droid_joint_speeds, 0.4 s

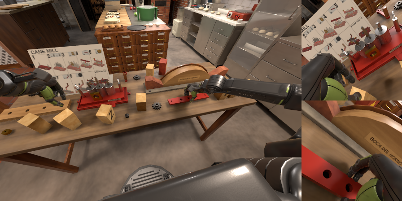R joints 101 77 -118 113 -124 46 -128, 473 -365 834, 0 0 -100, 100 -1 0, 37, tips 15 21 124, 25 73 125, 6 73 125, -10 43 56, -22 42 51. L joints 131 69 -117 125 77 -70 58, 444 272 1007, 1 0 -100, -100 0 -1, 10, tips 15 -29 124, 15 -64 125, 6 -43 74, -10 -41 66, -21 -39 59. Torso joints 352. Base. Camera 98 -20 1318, 64 -15 -76, -23 -97 0

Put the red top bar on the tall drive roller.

[0.05, 0.03, 0.04, 0.03, 0.07, 0.07, -0.06, 0.76, 0.000, 0.000, 0.000, 0.000, 0.000, 0.000, 0.000, 0.000, 0.000, 0.000, 0.000, 0.000, 0.000, 0.000, 0.000, 0.00, 0.00, 0.00, 0.00, 0.00, 0.00, 0.00, 0.90, 0.000, 0.000, 0.000, 0.000, 0.000, 0.000, 0.000, 0.000, 0.000, 0.000, 0.000, 0.000, 0.000, 0.000, 0.000, 0.000, 0.000, 0.000, 0.000]
